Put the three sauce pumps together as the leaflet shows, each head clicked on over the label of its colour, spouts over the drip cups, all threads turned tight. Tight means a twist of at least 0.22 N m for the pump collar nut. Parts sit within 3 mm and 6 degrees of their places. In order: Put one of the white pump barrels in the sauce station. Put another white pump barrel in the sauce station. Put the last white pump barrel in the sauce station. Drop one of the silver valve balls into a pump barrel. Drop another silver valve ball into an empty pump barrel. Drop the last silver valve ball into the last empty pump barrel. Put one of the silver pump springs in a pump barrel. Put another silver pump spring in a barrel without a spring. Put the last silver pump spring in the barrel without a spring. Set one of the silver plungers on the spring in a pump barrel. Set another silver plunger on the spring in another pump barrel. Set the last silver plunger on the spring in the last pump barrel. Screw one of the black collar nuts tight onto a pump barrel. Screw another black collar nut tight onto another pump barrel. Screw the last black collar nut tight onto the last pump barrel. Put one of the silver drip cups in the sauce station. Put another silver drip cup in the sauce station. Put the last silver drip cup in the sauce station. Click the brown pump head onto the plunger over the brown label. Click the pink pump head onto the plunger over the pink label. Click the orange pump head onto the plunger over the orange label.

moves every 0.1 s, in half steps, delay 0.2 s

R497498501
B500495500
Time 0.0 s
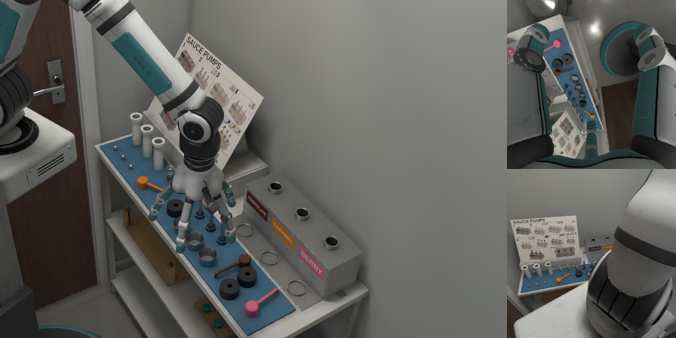C540 R489739483500600500418500557158t500410647i585472647m553573647r447573647l415472647e414612507

B499484500
R503502497 B499471500
B499461500
B499458500
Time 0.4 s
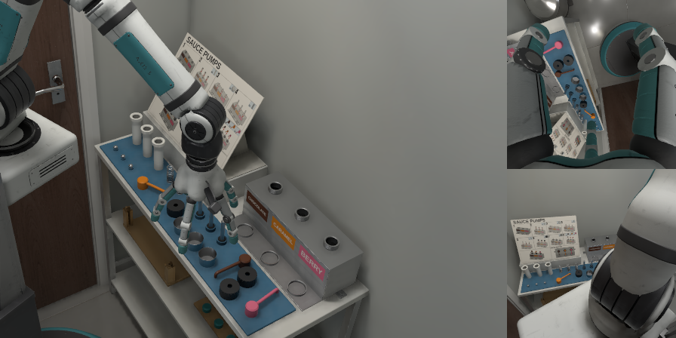C540 R496739478500600500418500557158t500410647i585472647m553573647r447573647l415472647e420612503

B499463500
B499474500
B499488500
R491494507
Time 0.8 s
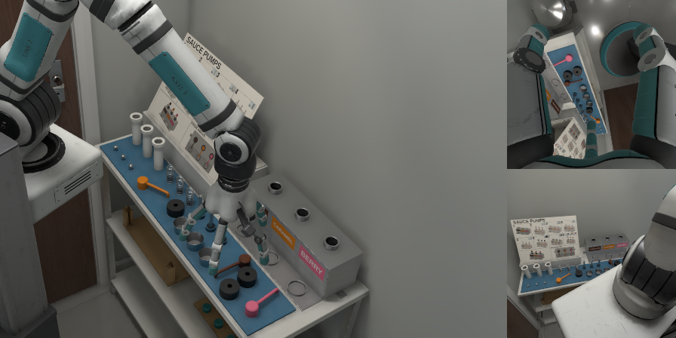C540 R509740469499600500418499557158t500410647i585472647m553573647r447573647l415472647e432612494

hold
hold
hold
hold
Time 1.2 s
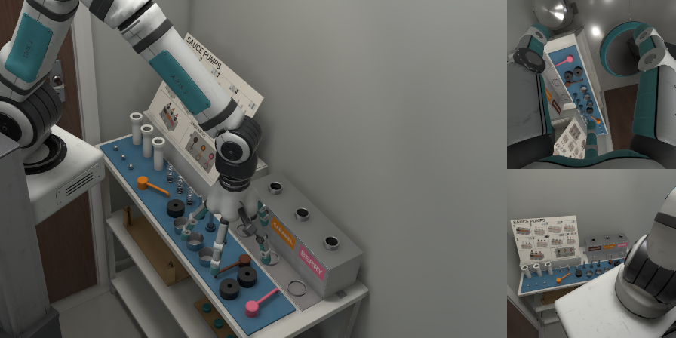C540 R507739470500600500418500557158t500410647i585472647m553573647r447573647l415472647e432612494

hold
hold
hold
R497502501
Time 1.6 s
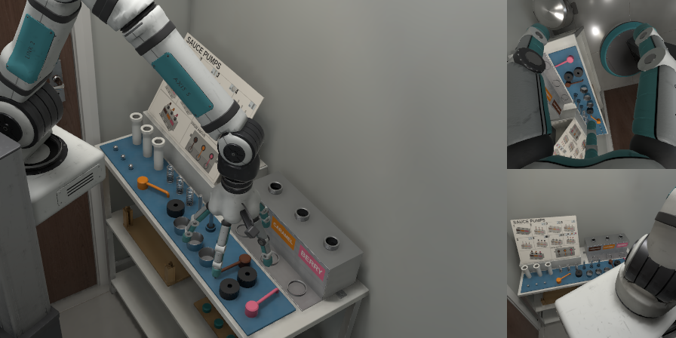C540 R508739469500600500418500557158t500410647i585472647m553573647r447573647l415472647e433612494

R500510500e500512500
R500524500e500526500
R497536501e500538500
R497546501e503542499
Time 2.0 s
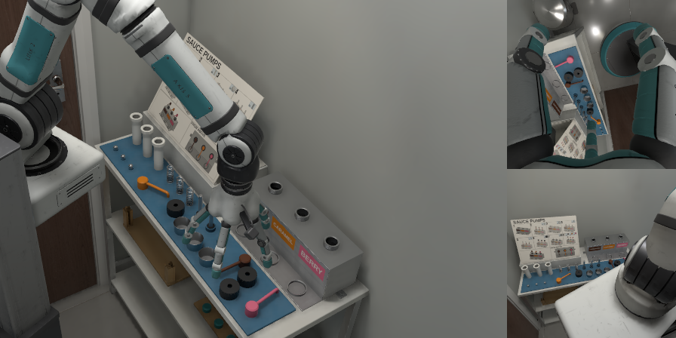C540 R508743469500600500418500557158t500410647i585472647m553573647r447573647l415472647e433615494

R497548501e505544498
R499542502e503542499
R500542500e503542499
R498542499e500542500
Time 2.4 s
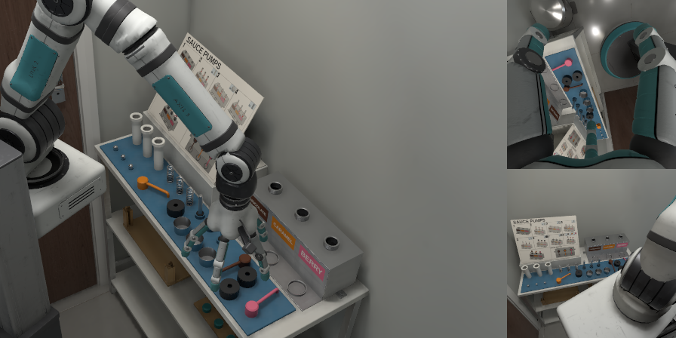C540 R508754470500600500418500557158t500410647i585472647m553573647r447573647l415472647e434624493

R497538501e498542499
R499538502e500540500
R499538502e500540500
R498538499e500540500
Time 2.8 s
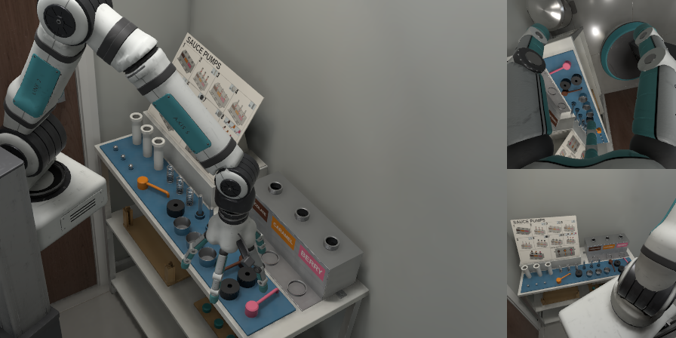C540 R508763470500600500418500557158t500410647i585472647m553573647r447573647l415472647e434633493

R498538499e500540500
R498538499e500540500
R499532502e496538500
R499520502e492532503
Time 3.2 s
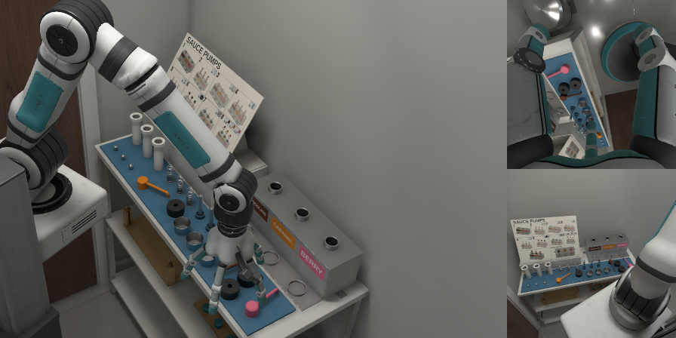C540 R508772469500600500418500557158t500410647i585472647m553573647r447573647l415472647e434642493

hold
hold
hold
hold
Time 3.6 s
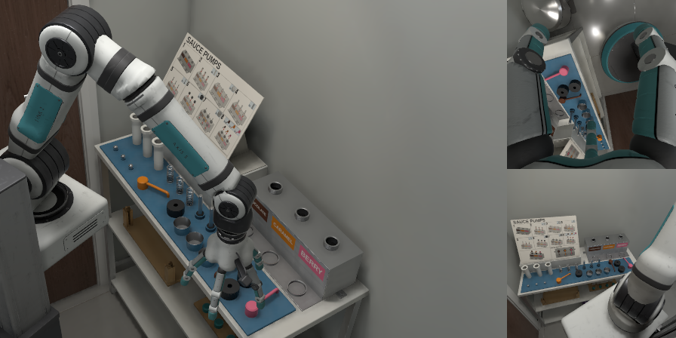C540 R508773470500600500418500557158t500410647i585472647m553573647r447573647l415472647e433646494

hold
R488502530
R477504562t500502500i498501500m499499500r501499500l502501500
R470504585500502500500t500505500i495502500m497496500r503496500l505502500
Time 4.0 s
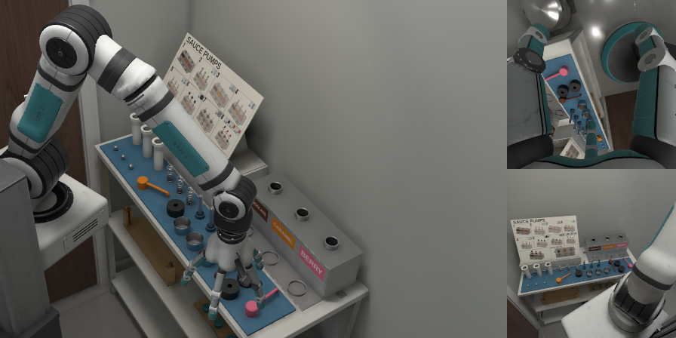C540 R506774474500600500418500557158t500410647i585472647m553573647r447573647l415472647e432646495

R465504596t500508500i492503500m495493500r505493500l508503500
R464506600t500510500i491503500m494492500r506492500l509503500
R464508600t500510500i490503500m494491500r506491500l510503500
R464508600502502501500t500508500i490503500m494491500r506491500l510503500
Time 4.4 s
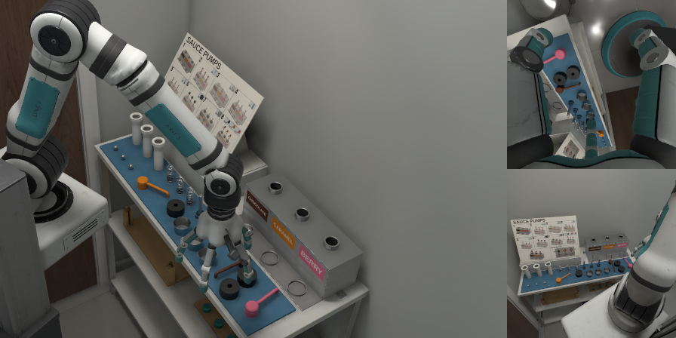C540 R500775492500600500418500557147t500418647i577475647m548566647r452566647l423475647e426643501

R464506600t500506500i490503500m494491500r506491500l510503500
R466506600502502501500t500505500i490503500m494491500r506491500l510503500
R466508600t500506500i490503500m493491500r507491500l510503500
R466508600t500507500i490503500m493491500r507491500l510503500
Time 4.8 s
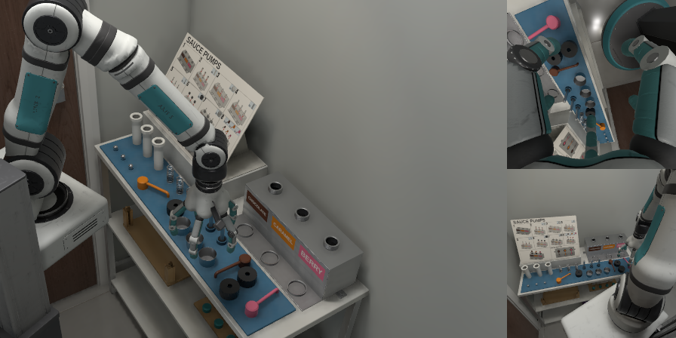C540 R492776514500600499419500559124t500428647i566479647m541556647r459556647l434479647e421642506

R466508600503502499500t500508500i489503500m493491500r507491500l511503500
R464508600t500508500i489504500m493491500r507491500l511504500
R465508598502502501500t500508500i489504500m493491500r507491500l511504500
R467510599t500509500i489504500m493490500r507490500l511504500
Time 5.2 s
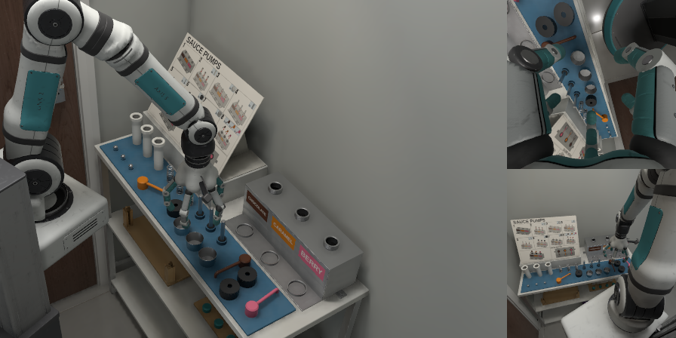C540 R483779539500600499420501560098t500438647i552483647m532544647r468544647l448483647e419642511

R466510600t500508500i489504500m493490500r507490500l511504500
R466510600502502501500t500509500i489504500m493490500r507490500l511504500
R467508599t500510500i488504500m493490500r507490500l512504500
R467510599t500511500i494502500m496495500r504495500l506502500
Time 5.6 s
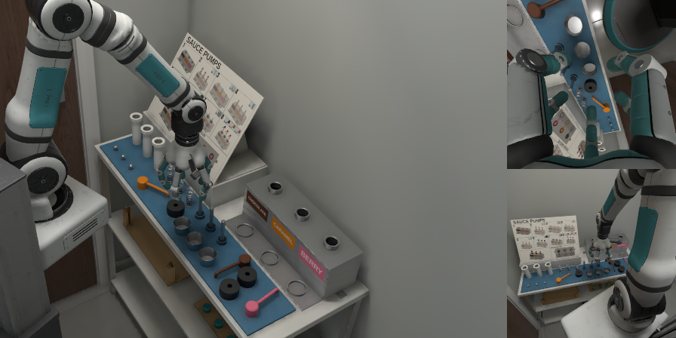C540 R477781559500600499420501561076t500447647i541487647m525534647r475534647l459487647e421643519

R466510600502502501500t500512500i494502500m497496500r503496500l506502500
R466510600t500512499
R467512599t500504499i493502498m496495498r504495498l507502498
R467512599t500513496i480506492m488484492r512484492l520506492
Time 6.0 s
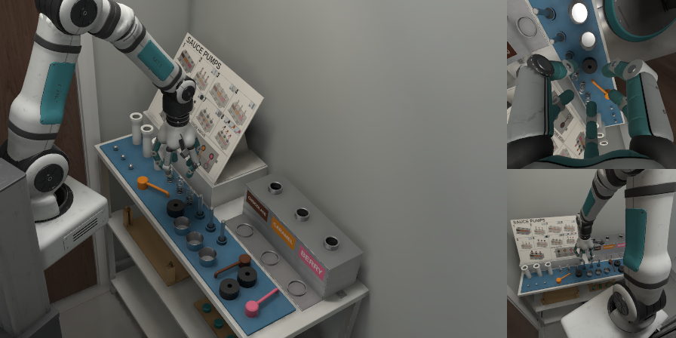C540 R468783584500600499421501561055t500462647i533490647m520528647r480528647l467490647e423646529

R467512599502502501500t500502500i500499500m500500499r500500499l500499500
R467514599t500504499i497501499m498497499r502497499l503501499
R467516597502502501500t500498502i511497504m507509504r494509504l489497504
R467516597t500499501
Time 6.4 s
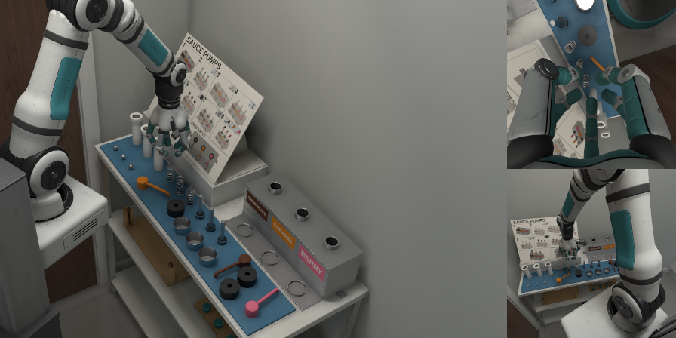C540 R460787606500600499422501562043t500467645i526491645m516522644r484522644l474491645e424652542

R466518594r496505502
R468524590502502501500
R471528583
R477526562
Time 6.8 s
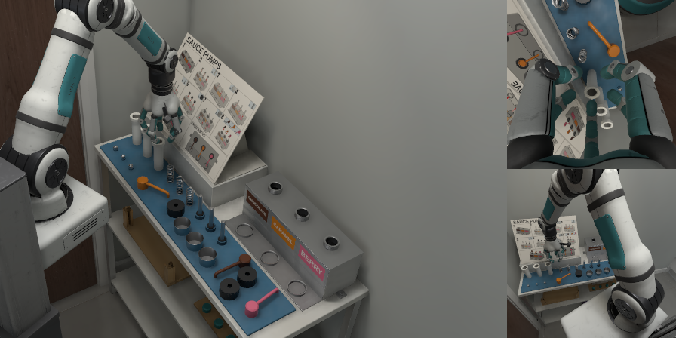C540 R453792627500600499423501563052t500466646i532490647m520528647r480527647l468490647e424660556

R486522540
R495512517
hold
hold
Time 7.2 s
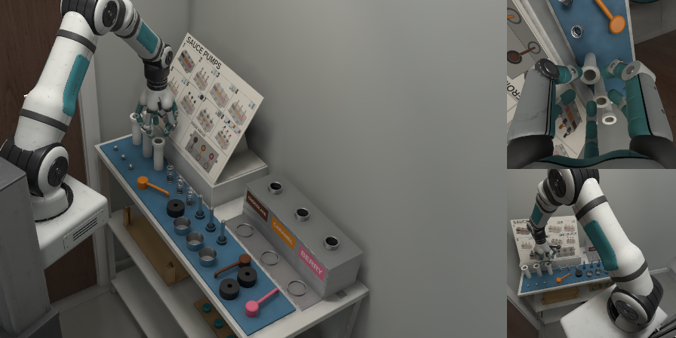C540 R450796635500600499423501563052t500466646i532490647m520528647r480527647l468490647e423666563

hold
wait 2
R500496496
hold
R502496496
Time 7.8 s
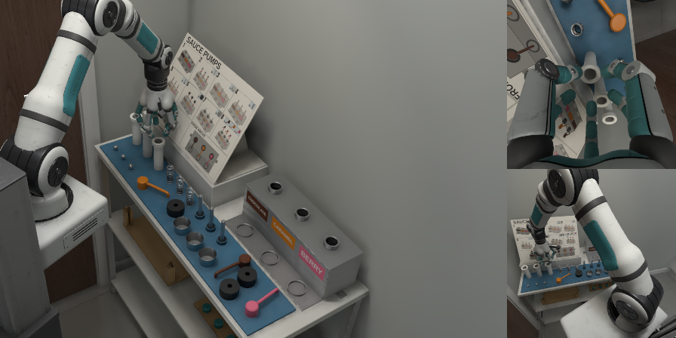C540 R450796635500600499423500563052t500466646i532490647m520528647r480527647l468490647e423666563

hold
hold
hold
R500522500
R502544501502502501500
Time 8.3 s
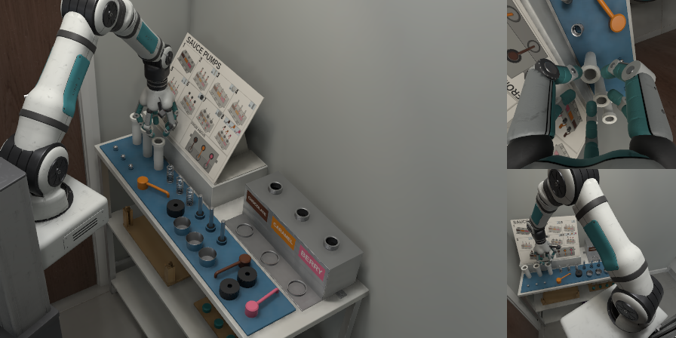C540 R450796635500600500423500563052t500466646i532490647m520528647r480527647l468490647e423666563

R504548502
R504540502t500501500i498500500m499498500r501498500l502500500
R500534500t500505500i494501500m497496500r503496500l506501500
R501526498t500508500i491503500m495493500r505493500l509503500
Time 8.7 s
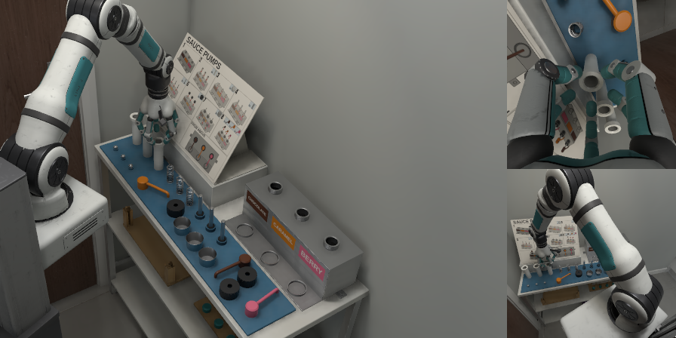C540 R451807636500600500423500564051t500467646i532490647m520527647r480527647l468490647e425671568

R502514496t500510500i494502500m497496500r503496500l506502500
Rt500505500i494502500m497496500r503496500l506502500
Rt500500499i498501499m499499499r501499499l502501499
Rt500503498i491503496m494493496r506492496l509503496
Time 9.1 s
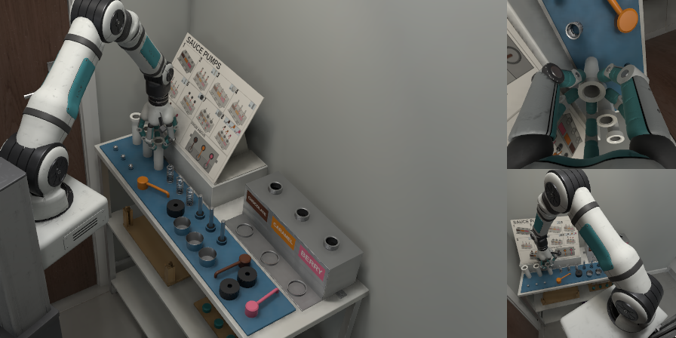C540 R451810636500600500423500564038t500474647i525492647m516522647r484522647l475492647e426674569

R499496497t500509495i485505492m491487492r509487492l515505492
R499478497t500512494i482506490m489485491r511484491l518506490
R502456496m490486492r511486492
R505444493l517506491
R512444486
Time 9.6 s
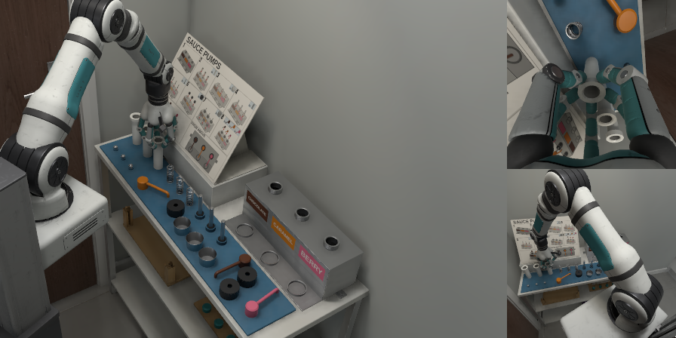C540 R451805636500600500423500564034t500476645i524492646m515520646r485521646l477492646e425671567

R530440469
R548438455
R560444442
R568454433
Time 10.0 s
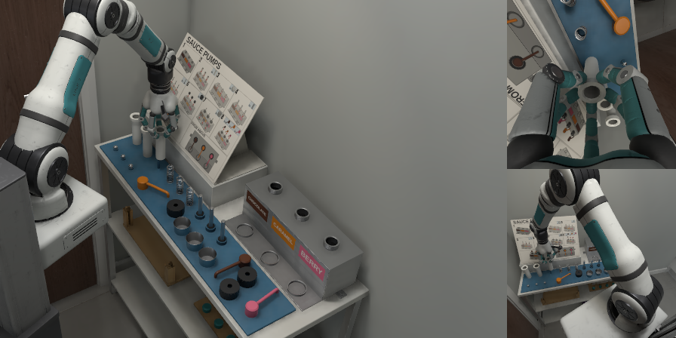C540 R455794632500600500423500564034t500476645i524492646m515520646r485521646l477492646e426663559

R572462430
R573466431
R574470429
R576472429r510485491
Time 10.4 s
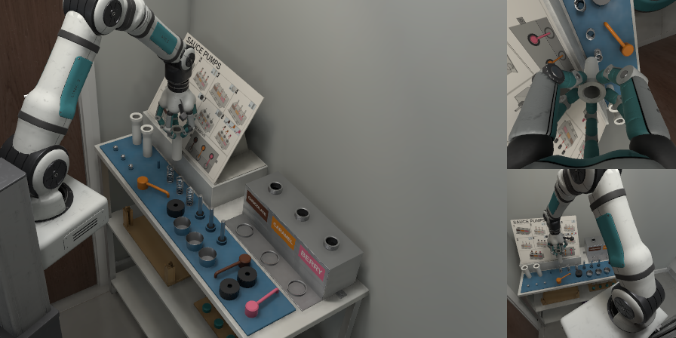C540 R470785617499600501423499564034t500476645i524492646m515520646r485521646l477492646e430657548

R577474428
R577476428
R576478429
R576478429
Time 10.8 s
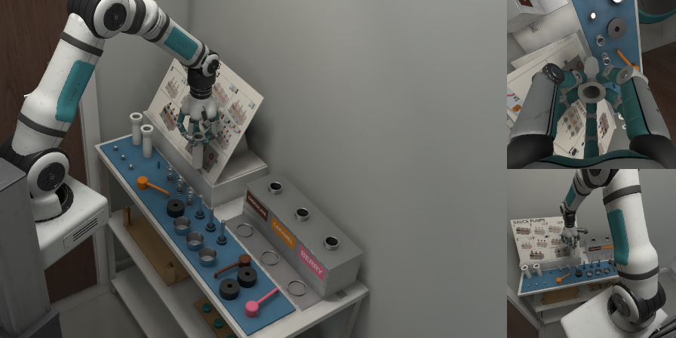C540 R489778600499600501423499564034t500476645i524492646m515520646r485521646l477492646e434654540

R577480428
R578482430
R578484430
R578484430
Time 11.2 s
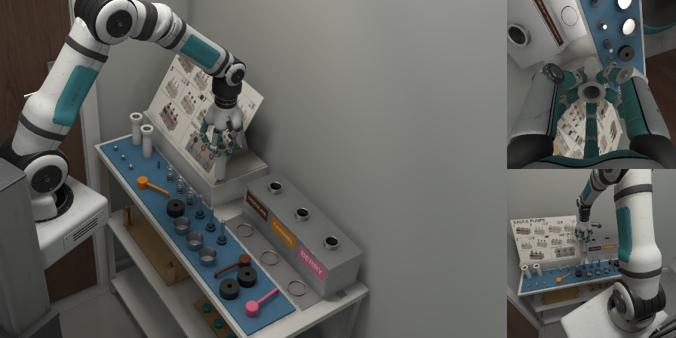C540 R507774585499600501423499564034t500476645i524492646m515520646r485521646l477492646e440654533

R578484430
R578488430
R580488431499500497500
R580488431
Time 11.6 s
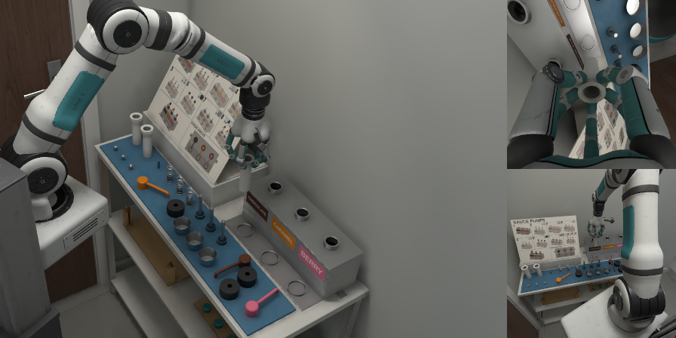C540 R522772571499600501423499564034t500476645i524492646m515520646r485521646l477492646e447657528

R579490433
R579492433
R581492434
R582494436
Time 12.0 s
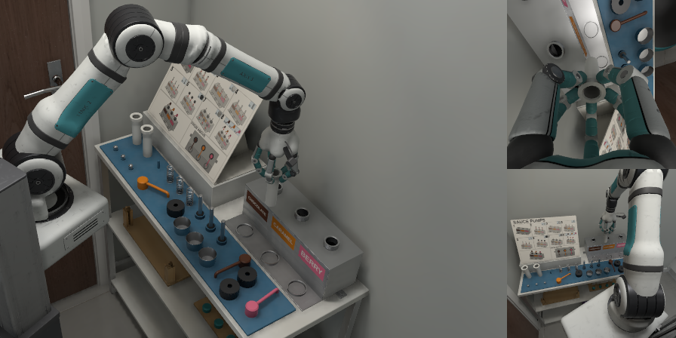C540 R542769555500600500423500564034t500476645i524492646m515520646r485521646l477492646e456662524

R583498439
R584500441
R585506450
R580514461
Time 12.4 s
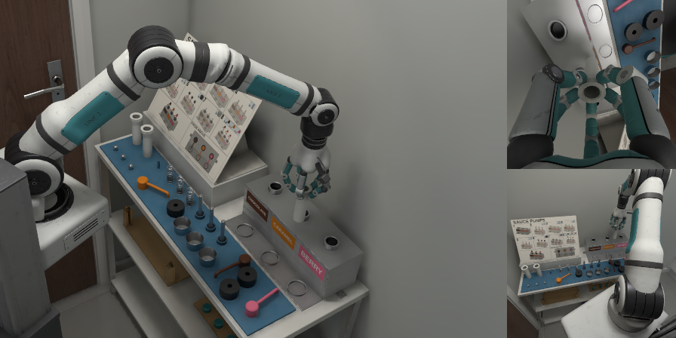C540 R561769541500600500423499564034t500476645i524492646m515520646r485521646l477492646e468672519

R564516476
R544514488
R521506496
hold
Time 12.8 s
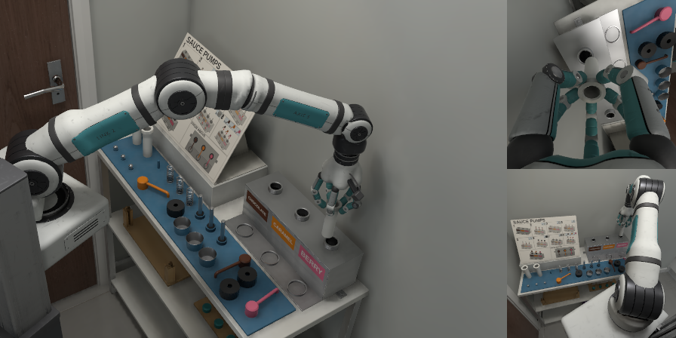C540 R576773535499600500423499564034t500476645i524492646m515520646r485521646l477492646e478687518

hold
hold
hold
hold
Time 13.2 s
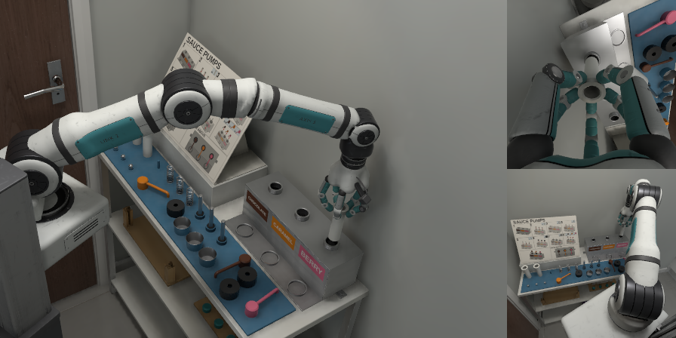C540 R577773535500600500423500564034t500476645i524492646m515520646r485521646l477492646e479688518

R495498502
hold
Rt500510496m489487493
hold
hold
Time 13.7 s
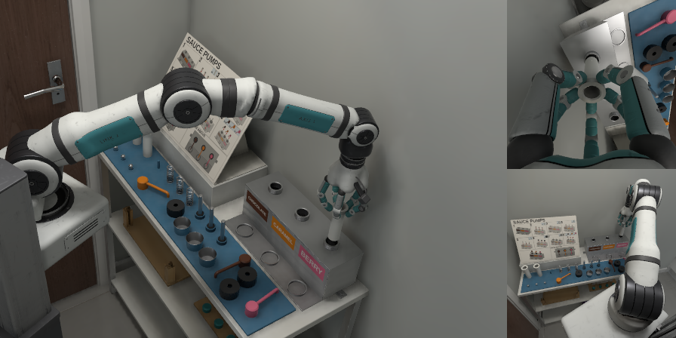C540 R577773535500600500423500564034t500475645i524492646m515521646r485520646l477492646e479688518

R496508498502500501500
R496518498
R496522498502500501500
R496524498
R496534498
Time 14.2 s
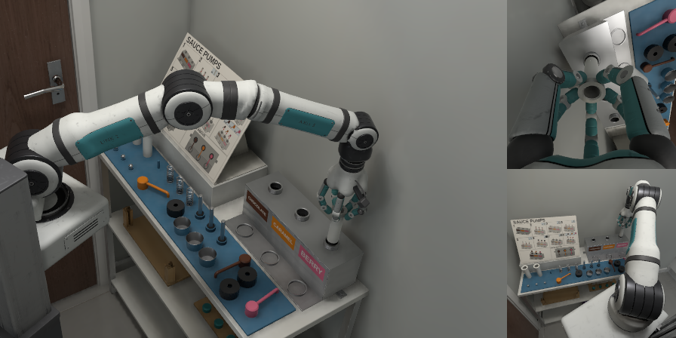C540 R577778535499600501423499564034t500475646i524492646m515520646r485520646l477492646e480690517

R498548499
R498560499
R498566499
R496564498
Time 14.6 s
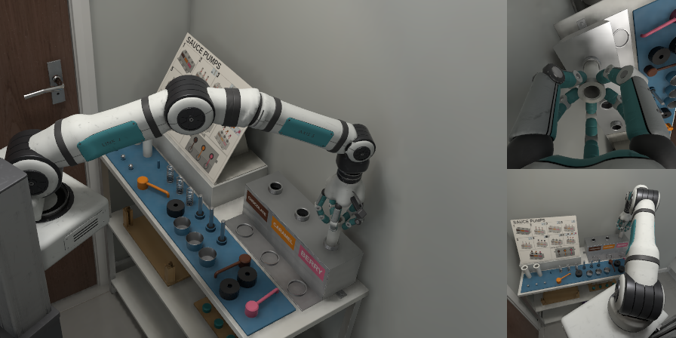C540 R577788535499600501423498564034t500475646i524492646m515520646r485520646l477492646e481694518

R496556500
R497540501
R498524499
R498508499
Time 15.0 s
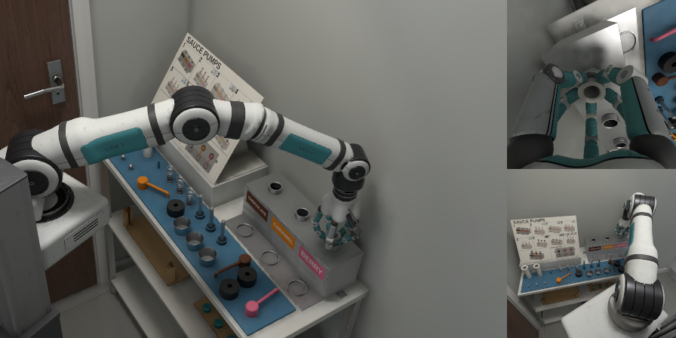C540 R577801535499600501423498564034t500475646i524492646m515520646r485520646l477492646e484700518

hold
hold
R496504500t500505498i491503496m495493496r506493496l508504496
Rt500499500i499500500m500499500r500499500l501500500
Ri501500500m500501500r500501500l499500500
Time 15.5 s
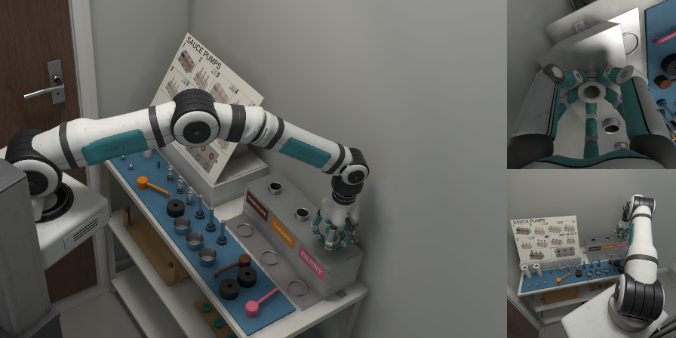C540 R577801535500600501423499564035t500475646i524492646m515521646r485521646l477492646e484701518

R497504501m500501500r499500500
Rt500499500i500500499m500501500r499501500l499500500
R496498500i500500499m500501500
R496478500t500495500i504499500m502503500r497504500l495498500
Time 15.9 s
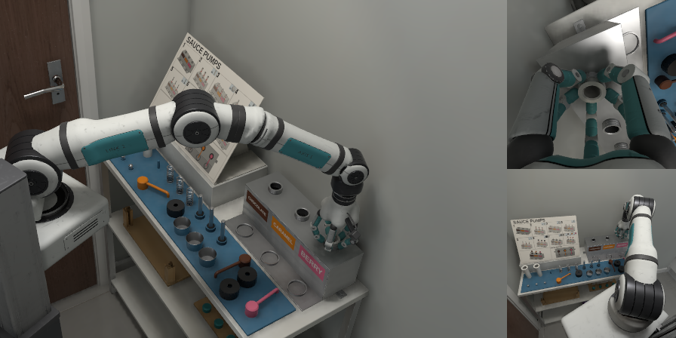C540 R577802535499600501423499564039t500473646i526492646m517523647r483522646l475491646e484701518

R492456503t500493500i507498500m504505500r497505500l492498500
R474442515l493498500
R454442529i504499500m502503500l496499500
R436450545
